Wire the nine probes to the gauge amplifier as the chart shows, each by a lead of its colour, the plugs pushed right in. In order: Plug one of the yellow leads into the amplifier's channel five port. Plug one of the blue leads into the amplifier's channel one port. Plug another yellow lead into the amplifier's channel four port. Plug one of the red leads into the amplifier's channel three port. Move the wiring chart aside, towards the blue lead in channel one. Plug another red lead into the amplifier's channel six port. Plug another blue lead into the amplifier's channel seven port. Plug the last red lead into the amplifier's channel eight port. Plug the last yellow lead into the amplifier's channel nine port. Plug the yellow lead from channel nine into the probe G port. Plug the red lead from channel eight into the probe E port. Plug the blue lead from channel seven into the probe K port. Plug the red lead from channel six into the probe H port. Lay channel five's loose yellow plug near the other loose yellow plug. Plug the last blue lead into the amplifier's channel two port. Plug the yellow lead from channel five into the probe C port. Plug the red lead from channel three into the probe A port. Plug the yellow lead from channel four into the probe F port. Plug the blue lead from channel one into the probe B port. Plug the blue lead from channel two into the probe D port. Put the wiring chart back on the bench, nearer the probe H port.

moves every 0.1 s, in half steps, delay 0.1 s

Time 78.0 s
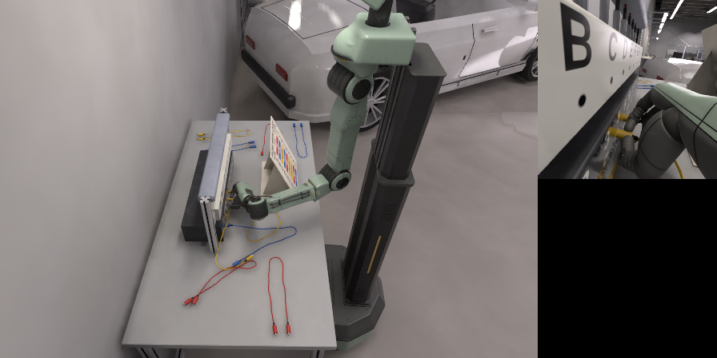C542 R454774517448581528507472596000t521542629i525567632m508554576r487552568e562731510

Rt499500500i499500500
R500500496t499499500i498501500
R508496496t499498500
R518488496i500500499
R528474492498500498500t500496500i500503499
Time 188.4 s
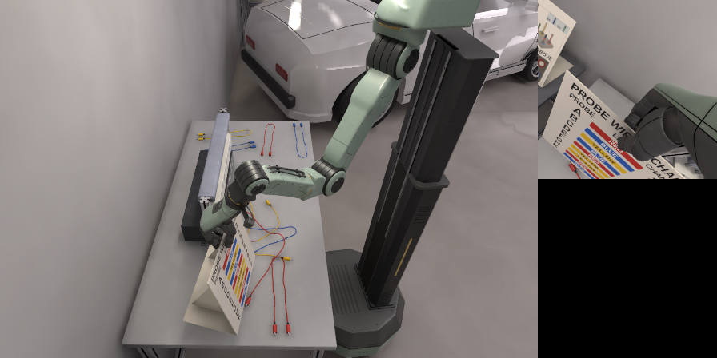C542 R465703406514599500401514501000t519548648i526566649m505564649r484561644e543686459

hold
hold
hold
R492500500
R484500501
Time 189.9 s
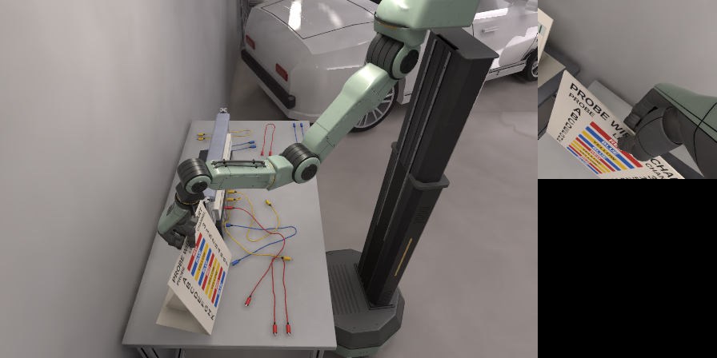C542 R436704406529596500404529500000t519548648i526565649m505564649r484561645e521667454

R449518500499500494500
R453526501498500498500
R459532500
R469536500500500500500
R484540501
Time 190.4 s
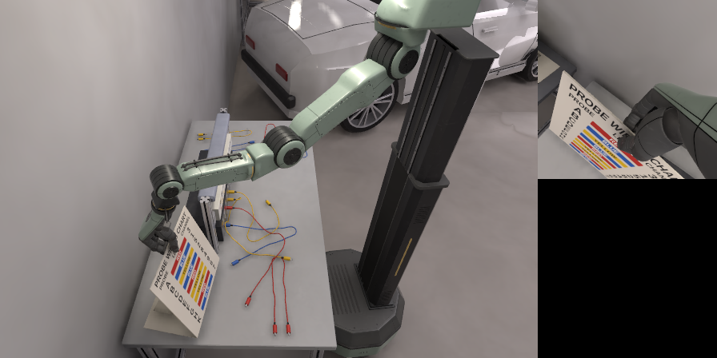C542 R424711406535594500406535500000t519548648i526565649m505564649r484561645e508651453

R492536500
R498530500
R500520498
R502520500
hold
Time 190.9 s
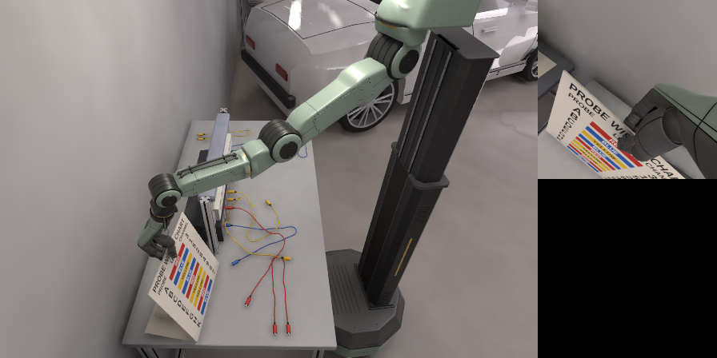C542 R421718406534594500406534500000t519547648i526565648m505563649r484561645e505645452

hold
R506516499
hold
R500500500500500500500
hold
hold
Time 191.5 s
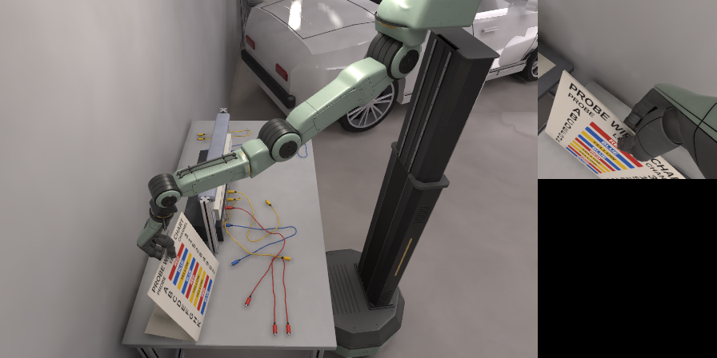C542 R421718407534594500406534500000t519547648i526565648m505563649r484561645e505644452

hold
hold
R500498500
hold
hold
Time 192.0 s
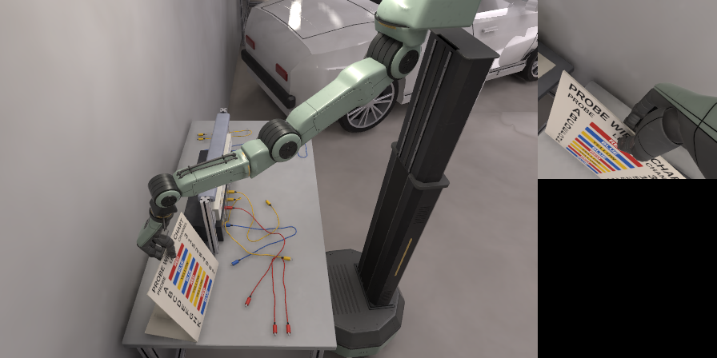C542 R421718406534594500406534500000t519547648i526565648m505563649r484561645e505644452

hold
hold
R502502500t500510497i501494498m500497499
R506510499t500502500i500499500m500499500r500499500
R510516500t500499500i499500500m500501500r500501500
R508516500500500498500i499501500
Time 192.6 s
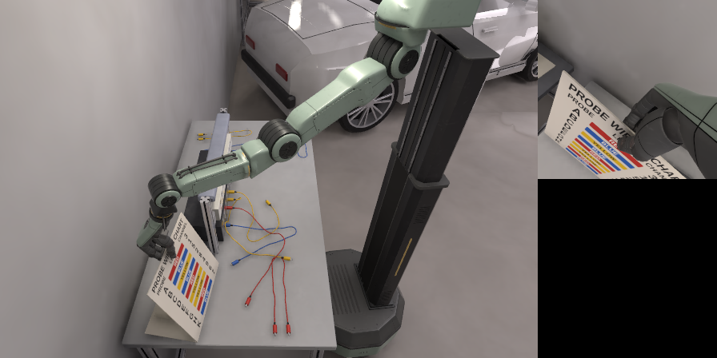C542 R421718406533594500406533500000t519546649i527565649m505563649r484561645e505645452

Rm500501500r500502500
R500500500t500499500i500501500m500502500r500502500
Rt500496500i500504500m500504500r500504500
Rt500492500i501510500m500509500r500510500
Rt500490499i502516500m500512500
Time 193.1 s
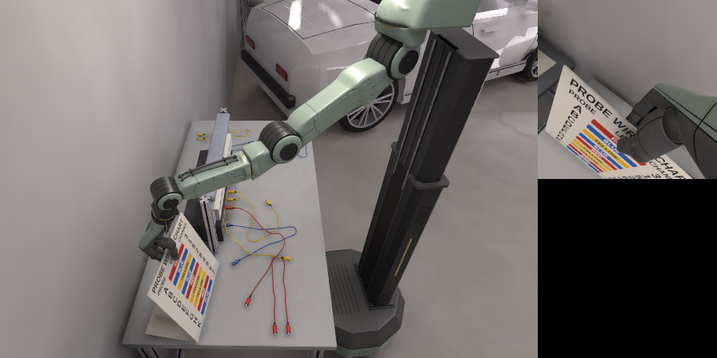C542 R422721406534594500406534500004t519544649i526568649m505566649r484564645e506646452

Rt500489500i502517500m500512501r500514500
Rt500489500i501512501m500512501r500515500
Rt500491500i500506501m500509500r501513500
Ri500501501m501506500r500507500
Ri500499500
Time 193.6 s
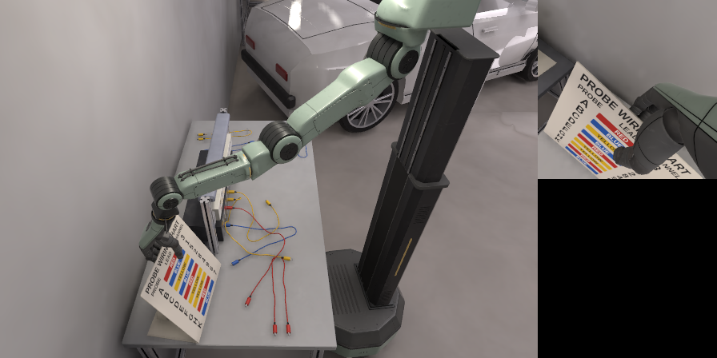C542 R422721406534594500406534500040t519528649i528589650m505586650r484585645e506646452

Ri500498500m500501500
Rm500499500
Rt501500500
Ri500498500m500499500
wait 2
R500498500
R498492500
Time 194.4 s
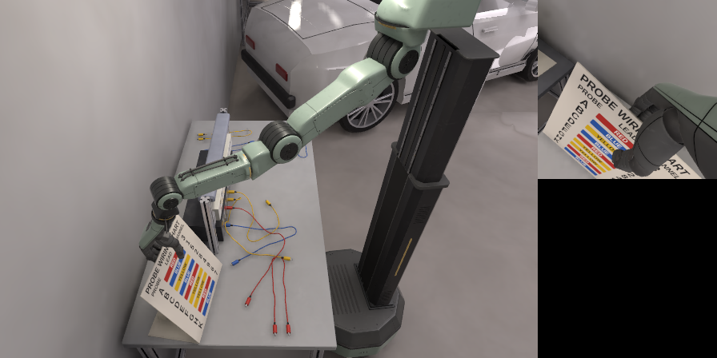C542 R422720406534594500406534500042t520526648i527587650m505587650r484588645e506646452

R494480501i499499499
R488466500
R484454501
R484450501
R484456501
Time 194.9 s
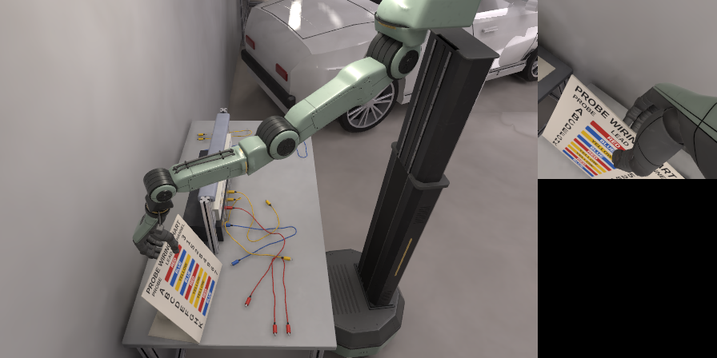C542 R419712406534594500406534500042t520526648i527587649m505587650r484588645e504641452

R490468500
R494480501i501500501
hold
R498498500
hold
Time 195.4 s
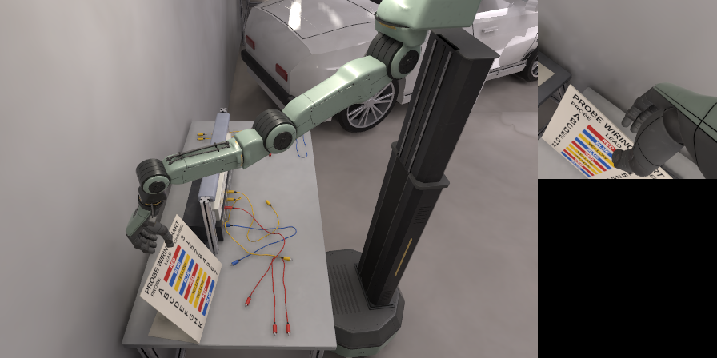C542 R417706406534594500406534500042t520526648i527586650m505587650r484588645e501636451

hold
Ri500501500
Rt500494501i499508501m500493496r500497499
Rt499481502i496521502m501475480r501481490
Rt500473502i494530500m502470461r502463467
Rt501473499i494527497m502479454r503466445
